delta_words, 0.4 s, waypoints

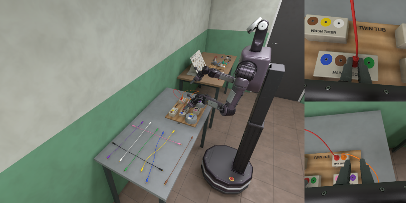R 390 852 1620, -53 79 31, 50 0 86, 19. L 298 1031 1402, -54 78 31, 51 1 86, 11. Base. Camera 1095, -2 56 83, 100 4 0

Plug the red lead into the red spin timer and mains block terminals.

R right 0 L right 2 down 17 near 1 tipnear 1 tipright 1 close 11 B500500500
